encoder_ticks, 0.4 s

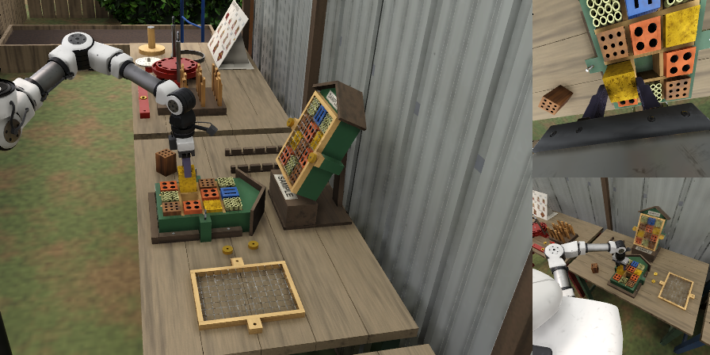R joints -37 108 99 107 80 75 -45, 721 -124 902, 7 2 -100, -38 -92 -4, 50. Torso joints 617. Base. Camera 37 -1408 1730, 53 68 -51, 81 -58 6
1621,3275,3179,3271,2955,2904,1535,50,617,0,0,2048

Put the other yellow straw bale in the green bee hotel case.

1636,3229,3215,3233,2958,2893,1565,44,617,0,0,2048
